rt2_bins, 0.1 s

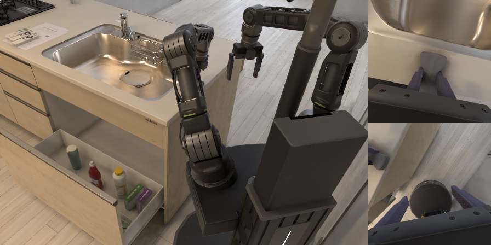R 421 -81 986, 0 0 -100, 0 -100 0, 110. L 569 94 873, 10 10 -99, 70 -71 -1, 32. Camera -565 432 1641, 73 -20 -65, -22 -97 4

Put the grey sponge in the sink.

0 128 128 128 128 128 128 0 137 121 128 128 128 128 189
